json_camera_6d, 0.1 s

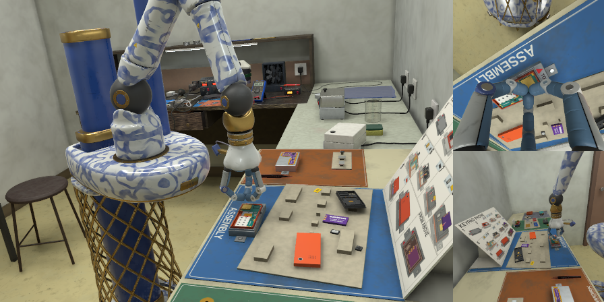R 48 120 964, 10 94 32, 97 -17 20, 4, tips 0 -10 132, 9 5 132, -9 5 132. Base. Camera 474, -10 -94 -32
{"arm": {"position": [0.048, 0.120, 0.964], "rotation": [-0.243, -0.291, 0.925, 0.965, -0.170, 0.199], "gripper": 0.004, "thumb": [0.000, -0.010, 0.132], "index": [0.009, 0.005, 0.132], "middle": [-0.009, 0.005, 0.132]}, "base": [0.000, 0.000, 0.000]}

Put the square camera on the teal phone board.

{"arm": {"position": [0.050, 0.118, 0.961], "rotation": [-0.242, -0.292, 0.925, 0.965, -0.170, 0.199], "gripper": 0.006, "thumb": [0.000, -0.013, 0.132], "index": [0.011, 0.007, 0.132], "middle": [-0.011, 0.006, 0.132]}, "base": [0.000, 0.000, 0.000]}
